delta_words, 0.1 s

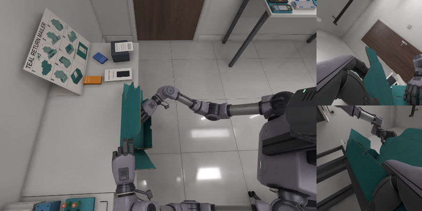R -83 884 298, -71 59 -39, -17 -68 -71, 96, tips 15 -8 123, 26 105 124, 5 107 125, -16 107 122, -39 101 104. L -102 647 100, -20 66 73, -2 74 -67, 45, tips 15 -17 124, 23 -77 126, 5 -77 126, -11 -40 66, -27 -38 60. Base. Camera 1667, 3 91 40, 100 -3 0

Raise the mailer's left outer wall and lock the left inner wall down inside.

R left 5 down 11 near 3 tipnear 1 ccw 1 tipright 1 close 12t500499500i500500500m500485502r500500500l499501499 L left 4 up 3 away 1 tipnear 2 cw 5 close 1t499499501i500500500m500500500r500500500l500500500
